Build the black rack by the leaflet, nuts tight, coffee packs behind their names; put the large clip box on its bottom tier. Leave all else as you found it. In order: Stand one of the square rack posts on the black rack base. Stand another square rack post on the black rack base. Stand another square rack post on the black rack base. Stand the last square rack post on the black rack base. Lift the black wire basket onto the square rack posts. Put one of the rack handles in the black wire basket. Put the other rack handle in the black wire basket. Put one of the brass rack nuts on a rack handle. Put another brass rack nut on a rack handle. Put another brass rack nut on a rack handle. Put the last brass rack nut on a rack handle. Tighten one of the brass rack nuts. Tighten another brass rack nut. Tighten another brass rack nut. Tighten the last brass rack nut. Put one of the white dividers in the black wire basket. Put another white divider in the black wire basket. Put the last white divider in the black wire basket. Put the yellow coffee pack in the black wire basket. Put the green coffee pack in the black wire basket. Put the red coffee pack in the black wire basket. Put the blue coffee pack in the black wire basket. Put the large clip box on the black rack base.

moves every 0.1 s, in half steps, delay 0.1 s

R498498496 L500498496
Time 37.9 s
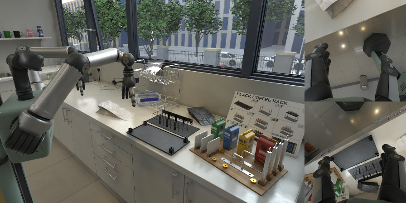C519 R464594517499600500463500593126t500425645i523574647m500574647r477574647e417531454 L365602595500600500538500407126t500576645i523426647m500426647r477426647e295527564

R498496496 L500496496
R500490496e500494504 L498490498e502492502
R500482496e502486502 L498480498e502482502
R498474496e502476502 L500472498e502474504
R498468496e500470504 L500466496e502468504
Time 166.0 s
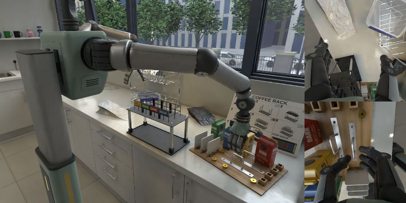C519 R600634448500600500419500442019t500481645i523518647m500518646r477518646e541525418 L464589616500600500588500547126t500576645i523426647m500426647r477426647e395492595

hold
hold
R500518504500502500500
R503538506502502500500
R503542506502502500500
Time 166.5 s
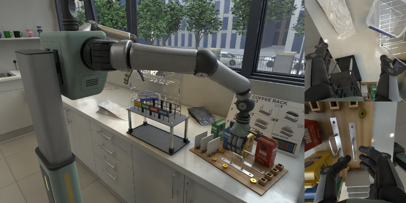C519 R601637449500600500418500442020t500481645i523518647m500518646r477518646e541526420 L464589616500600500588500547126t500576645i523426647m500426647r477426647e395492595

R500532502
R496516500
hold
hold
Rt500501500i500498500m500499500r500499500
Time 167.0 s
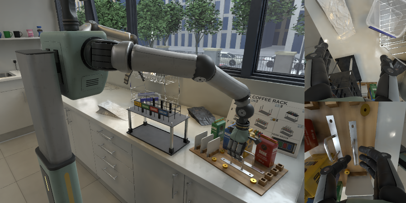C519 R601643449500600500418500443020t500481645i523518647m500518646r477518646e541532423 L464589616500600500588500547126t500576645i523426647m500426647r477426647e395492595

Rt500505500i500495500m500496500r500496500
hold
Ri500495500m500496500r500496500
Rt500505500i500495500m500495500r500495500
Rt500504500i500495500
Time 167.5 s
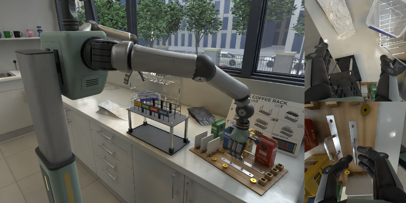C519 R601643449500600500418500443011t500485645i523513647m500514646r477514646e541532423 L464589616500600500588500547126t500576645i523426647m500426647r477426647e395492595

Rt500504500i500495500m500495500r500495500
Rt500502500i500495500m500495500r500495500
Rt500499500i500500499m500495500r500495500
Rt500503499i500498499m500500499r500500499
Rt500507498i500497499m500499499r500499499
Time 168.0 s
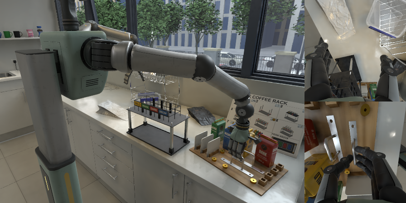C519 R601643449500600500418500443005t500486645i523509647m500508647r477509647e541531423 L464589616500600500588500547126t500576645i523426647m500426647r477426647e395492595

Rt500511495i500495498m500498498r500498498
R496496500t500510496
R496482500i500494497m500496498r500496498
R498466500i500494498r500495498
R496462498i500495498
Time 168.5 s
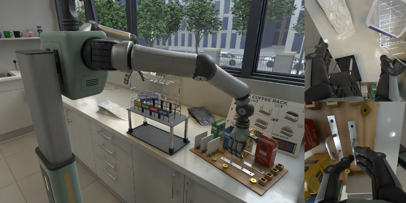C519 R601641449500600501418500443004t500488645i523508646m500509646r477510646e541531423 L464589616500600500588500547126t500576645i523426647m500426647r477426647e395492595

R496466498
R496480500
hold
R496496498
hold
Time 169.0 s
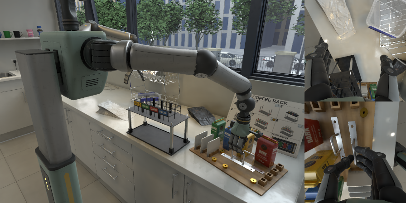C519 R601636449500600500418500443003t500488645i523508646m500509646r477510646e541527420 L464589616500600500588500547126t500576645i523426647m500426647r477426647e395492595

hold
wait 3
R496496500
hold
hold
R496472500 L479498510
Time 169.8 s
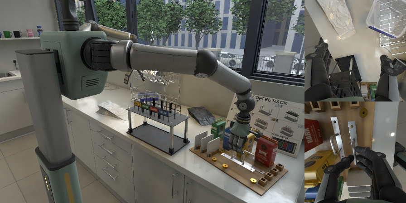C519 R601635449500600500418500443003t500488645i523508646m500509646r477510646e541527420 L464589616500600500588500547126t500576645i523426647m500426647r477426647e395492595

R496444500 L458498523500498500500
R494416501 L438496535500494500500
R492402501 L424496543500494498500
R491396505 L417496548500494498500
R487402508 L417496548500494500500
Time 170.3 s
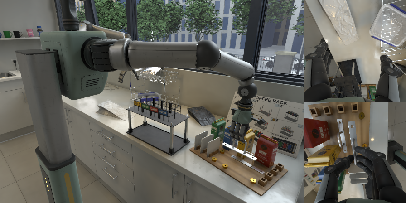C519 R601617449500600501418501443003t500488645i523508646m500509646r477510646e541519414 L450589624500600500586500550126t500576645i523426647m500426647r477426647e385493597

R478412517 L423494547500494502500
R468420524498496500500 L426496544500494502500
R457432533498484500500e496466498 L443496532500494500500
R448442540500474502500e494462503 L460498523e484498500
R437452549500470502500e497466506 L477498511500498500500
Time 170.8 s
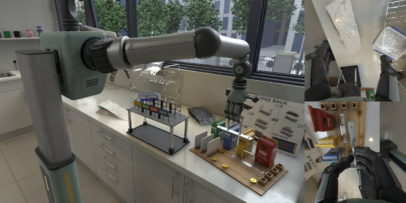C519 R594597455501600500421501439003t500488645i523508646m500509646r477510646e539509409 L433588635500600500584500555126t500576645i523426647m500426647r477426647e371494598

R428460558500470500500e497472506
R424468563500470500500e498470514
R421470565500470502500e498466520
R417470568500468502500e501472528
R419470565500468500500e498462532
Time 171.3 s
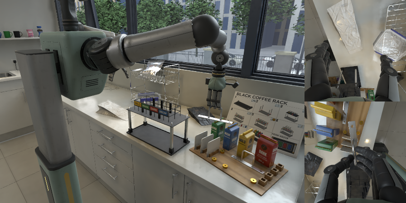C519 R575586471501600500442500419003t500488645i523508646m500509646r477510646e537500410 L431588637500600500583500555126t500576645i523426647m500426647r477426647e370493598

R419470565500470500500e498462540
R417468566500470502500e499466546
R419470565500470502500e498468551
R419472565500470502500e492456557 L498500498
R419470565500470500500e489456562
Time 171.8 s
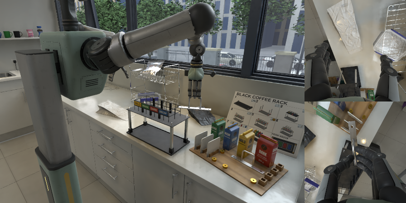C519 R551578491501600500471500404003t500488645i523508646m500509646r477510646e536491419 L430588637500600500583500555126t500576645i523426647m500426647r477426647e370493598

R419470563500470500500e489464562
R419470565500468502500e487470566
R421470565500470502500i500494498e485472568
R421472565502470502500e484476570
R419472565502468500500e472462572
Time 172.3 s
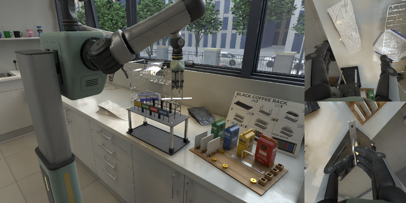C519 R529570509501600499499499400003t500488645i523508647m500509646r477510646e533480436 L430588637500600500583500555126t500576645i523426647m500426647r477426647e370493598

R421470563500470500500e460454573
R419468563500470500500e458460573
R421470563500470502500e462474571
R421472563500470502500e462480571
R423472563500470500500e456482571
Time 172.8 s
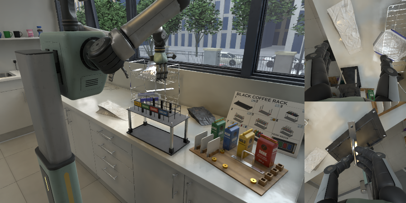C519 R507562528501600499528499404003t500488645i523508647m500509646r477510646e523470455 L430588637500600500583500555126t500576645i523426647m500426647r477426647e369493598

R421470563502468500500e449482570
R421470563502470500500e445484567
R422472561500470500500e443486565
R426478557500470500500i500494497m500497499e441490563
R432488554500470502500e444496557
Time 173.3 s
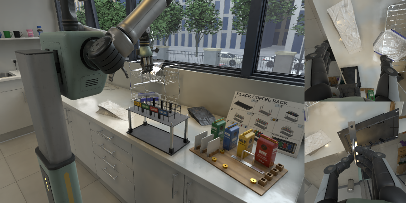C519 R485555546502600499555499417003t500488645i523508647m500509646r477510646e508465474 L430588637500600500583500555126t500576645i523426647m500426647r477426647e369493598

R443506545500474502500
R454524535502478500500
R466546524502486500500
R477564515
R487584508e512558539
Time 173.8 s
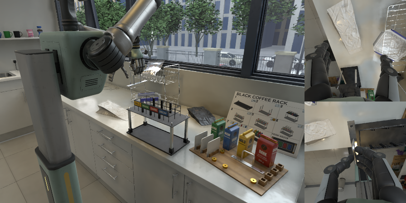C519 R472562557501600499570499429004t500488645i523508646m500509646r477510646e497467487 L430588637500600500583500555126t500576645i523426647m500426647r477426647e370493598

R496594500
R500600496
R500594496
R497574494
R497552494
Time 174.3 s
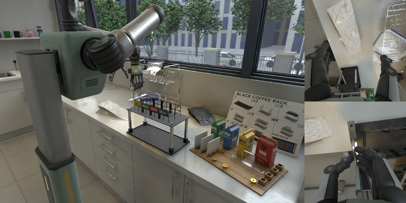C519 R471586558501600499570499429004t500488645i523508646m500509646r477510646e500482496 L430588637500600500583500555126t500576645i523426647m500426647r477426647e370493598

R500524496
hold
R502498496
hold
hold
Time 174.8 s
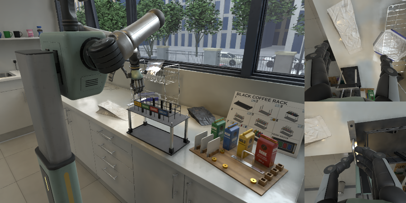C519 R471593558501600500570499429004t500488645i523508646m500509646r477510646e501487498 L430588637500600500583500555126t500576645i523426647m500426647r477426647e369493598

hold
R502498496 L502496496
R504500496 L504496496
hold
R502498496
hold
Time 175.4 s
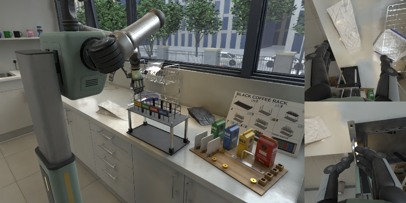C519 R471593558501600500570499429004t500488645i523508646m500509646r477510646e502487498 L431588637500600500583500555126t500576645i523426647m500426647r477426647e370493598

hold
R499500492498502502500
R497504488496504504500
hold
R499500494
R499498494500502500500
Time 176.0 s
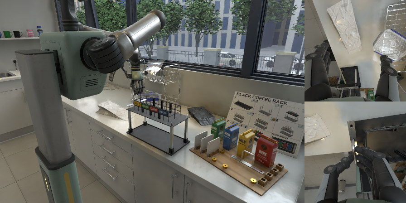C519 R471594556499600498569499427004t500488645i523508646m500509646r477510646e502488497 L431588637500600500583500555126t500576645i523426647m500426647r477426647e370493598

hold
hold
hold
R500500498
hold
R500500496
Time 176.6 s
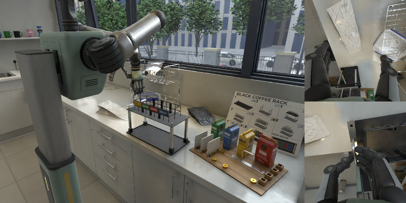C519 R471594556499600498568499427004t500488645i523508646m500509646r477510646e502488497 L431588637500600500583500555126t500576645i523426647m500426647r477426647e370493598

R500502496
R500506496
R500508496
R502508496
hold
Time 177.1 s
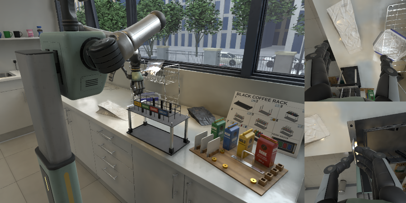C519 R471595556499600498568499427004t500488645i523508646m500509646r477510646e503489498 L431588637500600500583500555126t500576645i523426647m500426647r477426647e370493598

hold
hold
R500504496
R500512496
R500514498500498500500
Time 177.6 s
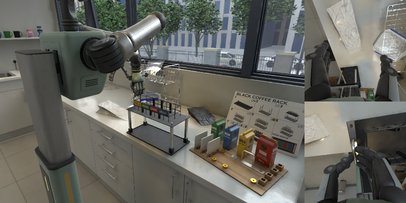C519 R471597556499600498568499427004t500488645i523508646m500509646r477510646e503489498 L431588637500600500583500555126t500576645i523426647m500426647r477426647e370493598

R500512498t500506498i500496499m500498500r500496499 L500498496
Rt500502500i500498500m500499500r500499500
R500500496t500499500i500501500m500501500r500501500
hold
Rm500501500r500501500
Rt500499500i500501500m500502500r500501500
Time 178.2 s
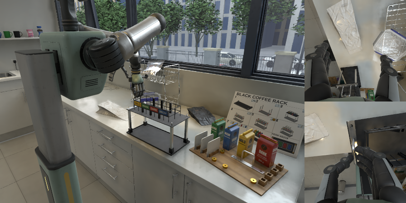C519 R471599556499600498569499427006t500487645i523509646m500510646r477511647e503491499 L431588637500600500583500555126t500576645i523426647m500426647r477426647e370493598

Rt500497500i500504500m500503500r500504500
Rt500493500i500509500m500507500r500507500
Rt500493499i500508500r500506500
Rt500496500
hold
hold
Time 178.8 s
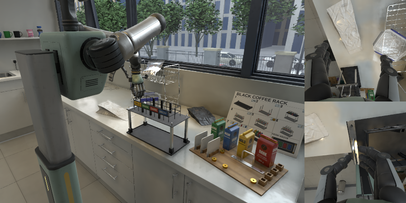C519 R471600556499600498569499427018t500481645i523516646m500516646r477517647e503491499 L431588637500600500583500555126t500576645i523426647m500426647r477426647e370493598

R500494496
R500476496
R500454498
R500434498
R502420496e494452485
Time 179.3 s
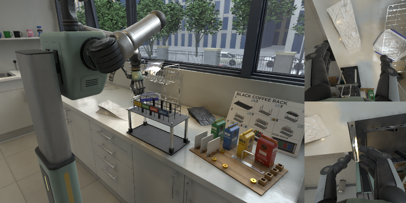C519 R471593556499600498569499427020t500480645i523518647m500518647r477518647e503488498 L431588637500600500583500555126t500576645i523426647m500426647r477426647e370493598

R503414494e494448481
R511416489500502500500e497452476
R528438477500510500500
R546464465502518500500
R565496450504522500500
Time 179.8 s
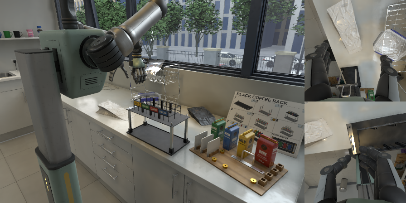C519 R474574554499600499566499425020t500480645i523518647m500518647r477518647e504475490 L430588637500600500583500555126t500576645i523426647m500426647r477426647e370492598

R578516441504526500500
R583526436504528500500
R582526439506528499500
R579526437504528500500e553518432
R579526437504528500500e545516433
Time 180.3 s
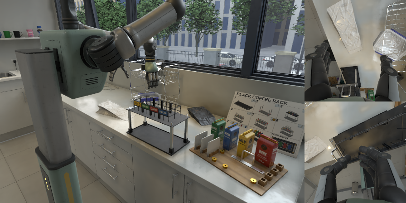C519 R497578538500600504544503410020t500480645i523518647m500518647r477518647e521478472 L431588637500600500583500555126t500576645i523426647m500426647r477426647e370492598

R582526439504528498500
R583528436504528498500
R585528436504528500500
R585526436506528499500
R583526436506530497500
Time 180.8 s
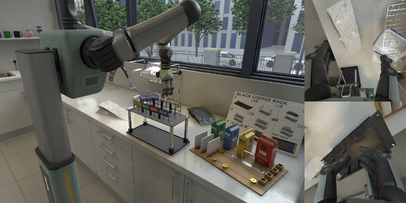C519 R520586522502600507518507402020t500480645i523518647m500518647r477518647e533484452 L431588637500600500583500555126t500576645i523426647m500426647r477426647e370492598

R579526437504528498500
R580526439504528500500e520542429
R584528438504528500500
R583528436504528498500
R582526439506528497500e509548435
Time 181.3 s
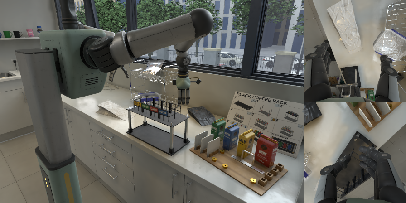C519 R543594506505599511491511401020t500480645i523518647m500518647r477518647e539494431 L431588637500600500583500555126t500576645i523426647m500426647r477426647e370493598

R580526439506528497500
R581526437504530498500
R582526439504528498500
R582526439504528498500e498536460
R580524441506528497500
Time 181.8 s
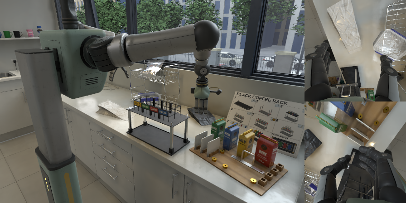C519 R566602489509599513465516408020t500480645i523518647m500518647r477518647e539504414 L431588636500600500583500555126t500576645i523426647m500426647r477426647e370492598

R580526441506528497500
R580526441504528498500
R580526439504528500500
R580524441506528497500
R580526441506528497500
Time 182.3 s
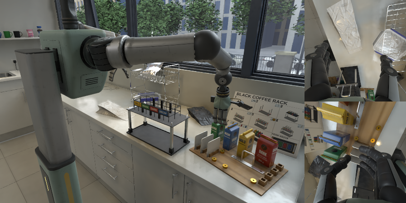C519 R590609473514598514442520421020t500480645i523518647m500518647r477518647e538511406 L431588636500600500583500555126t500576645i523426647m500426647r477426647e370492598

R580526441504528498500
R580526441504528498500
R574528445506528497500
R567536448504528498500
R546552465502518498500
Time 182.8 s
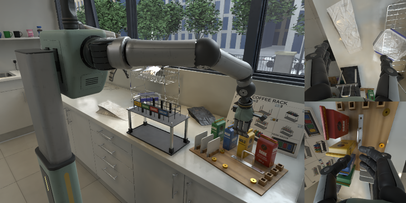C519 R612618457518597515423524440020t500480645i523518647m500518647r477518647e539517409 L431588636500600500583500555126t500576645i523426647m500426647r477426647e370492598

R524568481
R507564493
R498548498e501526524
R496524498e500510516
hold
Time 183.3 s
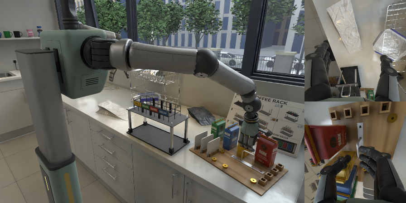C519 R617633453520597514420524445020t500480645i523518647m500518647r477518647e541526417 L431588636500600500583500555126t500576645i523426647m500426647r477426647e370493598

R496496500
hold
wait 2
R496498500
R494498501
hold
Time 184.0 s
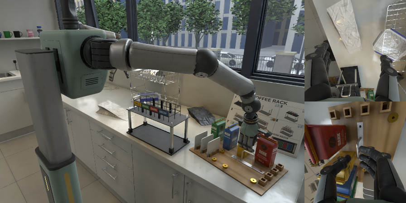C519 R617634454520597514420524445020t500480645i523518647m500518647r477518647e541526417 L431588636500600500583500555126t500576645i523426647m500426647r477426647e370492598

hold
hold
R498518500
R498540500
R496544500
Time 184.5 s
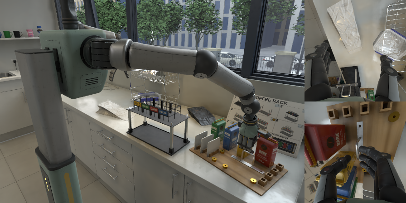C519 R617637454520597514420524445020t500480645i523518647m500518647r477518647e541527418 L431588636500600500583500555126t500576645i523426647m500426647r477426647e370492598

R496534500
R496518500
R496504500
hold
Rt500502500i500498500m500498500r500498500
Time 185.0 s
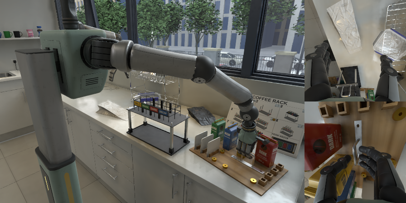C519 R617643454520597514420524445020t500480645i523518647m500518647r477518647e541532421 L431588636500600500583500555126t500576645i523426647m500426647r477426647e370492598

Rt500506500i500495500m500495500r500495500
Rr500495500
Rt500506500i500495500m500495500r500495500
Rt500506500i500495500m500495500r500495500
Rt500506500i500495500m500495500r500495500
Rt500506500i500495500m500495500r500495500
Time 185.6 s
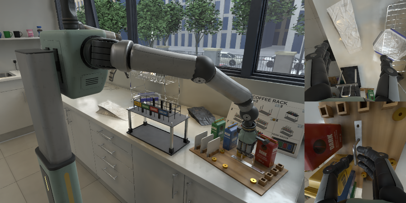C519 R617643454520597514420524445008t500487645i523512647m500512647r477512647e541532421 L431588636500600500583500555126t500576645i523426647m500426647r477426647e370492598

Rt500502499i500499499m500499499r500499499
Rt500505498i500498499m500498499r500498499
Rt500508496i500497498m500497498r500496498
R498494498t500510495i500495498m500495498r500495498
R498482498
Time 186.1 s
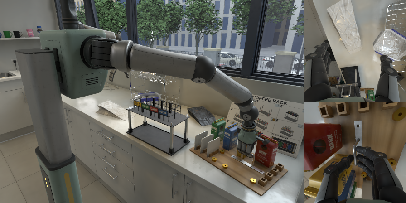C519 R617643454520597514420524445005t500488646i523511647m500510647r477511647e541532421 L431588636500600500583500555126t500576645i523426647m500426647r477426647e370492598

R498468500r500494498
R496462500
R496466498
R498478498
hold
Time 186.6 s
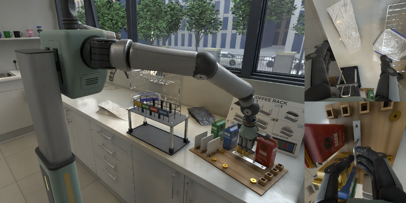C519 R617637454520597514420524445004t500489645i523510647m500510647r477510647e541528418 L431588636500600500583500555126t500576645i523426647m500426647r477426647e370492598

hold
hold
R496476498500492500500
R494452501498482500500
R486434504494474501500e501474490
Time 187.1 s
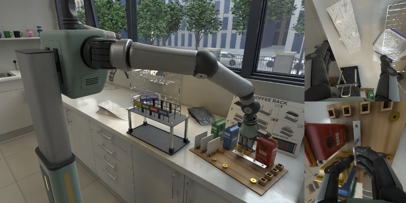C519 R617635454520597514421524444004t500489645i523510647m500510647r477510647e541526417 L431588636500600500583500555126t500576645i523426647m500426647r477426647e370492598

R475428509492468503500e499468490
R460432519496466502500e496458480
R447438528498464500500e493460471
R433448532496464502500e493474473
R426454536496464502500e493488473
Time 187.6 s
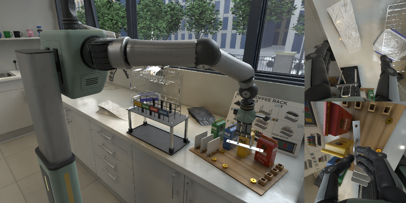C519 R609617458515598516442521421004t500489645i523510647m500510647r477510647e539516409 L431588636500600500583500555126t500576645i523426647m500426647r477426647e370492598

R424456539498462502500
R424456539498462502500
R424456539498464502500
R422456539498464502500
R422456539498464502500
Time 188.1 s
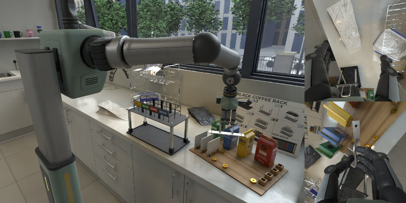C519 R588605468508598517473518406004t500489645i523510647m500510647r477510647e537512402 L431588636500600500583500555126t500576645i523426647m500426647r477426647e370492599

R424454539496462502500
R424456539496462502500e502470514
R424456541498464502500e502466516
R424456539498464502500
R424456539498464502500
